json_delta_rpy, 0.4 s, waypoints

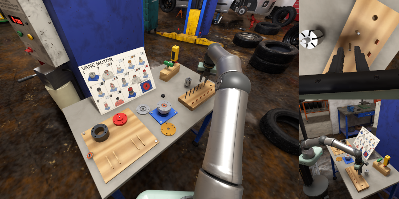R 752 -174 99, 16 -5 -99, -30 -95 0, 21. Base. Head 2 45. Camera 14 153 645, 70 3 -71, 4 -100 0

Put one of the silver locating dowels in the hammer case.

{"arm": {"position": {"x": -0.9, "y": 0.1, "z": -8.7}, "rotation": {"roll": -0.1, "pitch": -0.2, "yaw": 0.1}}, "base": {"forward": 0.0, "left": -0.1, "turn_left": 0.0}, "head": {"pan": -0.1, "tilt": 0.0}}
